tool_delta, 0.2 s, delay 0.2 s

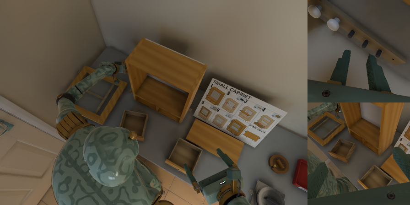R 157 630 83, -29 58 76, 92 -5 39, 110. L -191 1075 753, 46 71 53, -89 35 30, 28. Base. Camera 1181, -1 91 42, 100 1 0

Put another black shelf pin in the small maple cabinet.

R500500500 L464540557471514521500 B500500500
